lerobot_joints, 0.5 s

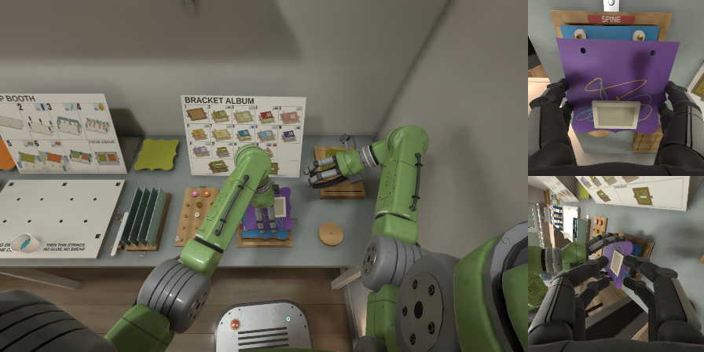R joints 26 -23 90 29 105 -141 122, 468 -184 191, 7 77 -64, 18 -64 -75, 19, tips 19 -18 146, 18 18 146, -18 18 146, -18 -18 147. L joints -30 -18 73 45 48 -118 -115, 434 -50 83, -2 -16 -99, 100 -9 0, 126, tips 18 74 145, 18 -72 146, -18 -73 146, -18 74 146. Torso joints 758. Base. Head -5 57. Camera 103 -7 791, 54 -5 -84, -9 -100 0
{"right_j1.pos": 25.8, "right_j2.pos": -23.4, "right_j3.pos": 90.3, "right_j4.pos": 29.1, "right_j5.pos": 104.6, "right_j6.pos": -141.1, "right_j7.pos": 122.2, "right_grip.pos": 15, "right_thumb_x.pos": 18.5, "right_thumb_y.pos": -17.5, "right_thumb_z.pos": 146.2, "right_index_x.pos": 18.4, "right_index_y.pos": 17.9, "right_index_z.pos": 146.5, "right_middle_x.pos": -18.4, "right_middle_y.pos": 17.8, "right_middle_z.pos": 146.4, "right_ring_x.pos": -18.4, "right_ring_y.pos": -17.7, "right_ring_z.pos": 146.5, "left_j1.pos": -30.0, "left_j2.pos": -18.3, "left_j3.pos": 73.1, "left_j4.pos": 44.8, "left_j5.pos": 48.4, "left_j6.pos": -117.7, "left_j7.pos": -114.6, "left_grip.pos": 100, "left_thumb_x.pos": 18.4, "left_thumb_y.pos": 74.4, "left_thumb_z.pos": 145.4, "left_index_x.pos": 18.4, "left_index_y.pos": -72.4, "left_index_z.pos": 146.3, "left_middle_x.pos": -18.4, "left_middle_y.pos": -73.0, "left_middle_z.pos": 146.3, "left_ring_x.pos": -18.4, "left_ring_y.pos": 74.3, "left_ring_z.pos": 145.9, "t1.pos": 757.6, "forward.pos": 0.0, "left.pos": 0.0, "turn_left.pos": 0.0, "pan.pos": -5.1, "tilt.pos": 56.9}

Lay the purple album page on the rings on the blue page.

{"right_j1.pos": 25.6, "right_j2.pos": -23.4, "right_j3.pos": 90.4, "right_j4.pos": 29.2, "right_j5.pos": 104.4, "right_j6.pos": -141.1, "right_j7.pos": 122.2, "right_grip.pos": 15, "right_thumb_x.pos": 18.5, "right_thumb_y.pos": -17.6, "right_thumb_z.pos": 146.2, "right_index_x.pos": 18.4, "right_index_y.pos": 18.6, "right_index_z.pos": 146.2, "right_middle_x.pos": -18.4, "right_middle_y.pos": 18.5, "right_middle_z.pos": 146.5, "right_ring_x.pos": -18.4, "right_ring_y.pos": -17.8, "right_ring_z.pos": 146.5, "left_j1.pos": -36.7, "left_j2.pos": -14.9, "left_j3.pos": 71.1, "left_j4.pos": 41.0, "left_j5.pos": 41.0, "left_j6.pos": -119.7, "left_j7.pos": -107.9, "left_grip.pos": 92, "left_thumb_x.pos": 18.4, "left_thumb_y.pos": 66.4, "left_thumb_z.pos": 147.9, "left_index_x.pos": 18.4, "left_index_y.pos": -53.4, "left_index_z.pos": 151.3, "left_middle_x.pos": -18.4, "left_middle_y.pos": -61.9, "left_middle_z.pos": 149.6, "left_ring_x.pos": -18.4, "left_ring_y.pos": 57.6, "left_ring_z.pos": 150.9, "t1.pos": 757.6, "forward.pos": -0.1, "left.pos": 0.0, "turn_left.pos": 0.0, "pan.pos": -5.0, "tilt.pos": 56.9}
